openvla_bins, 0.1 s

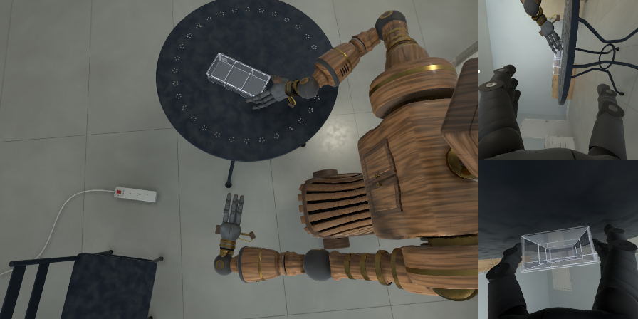R 93 -294 1273, -67 -15 73, -48 83 -28, 105, tips 0 -64 145, 23 78 145, 0 58 147, -23 78 145. L -14 157 1155, 18 -95 24, 0 25 97, 126, tips 0 76 145, 23 -74 146, 0 -75 146, -23 -74 147. Camera 1919, 0 -25 -97

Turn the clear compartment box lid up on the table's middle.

135 121 130 130 130 135 181 128 128 128 128 128 128 128 128 128 128 128 128 127 127 128 128 128 128 255 128 128 128 128 128 128 128 128 128 128 128 128
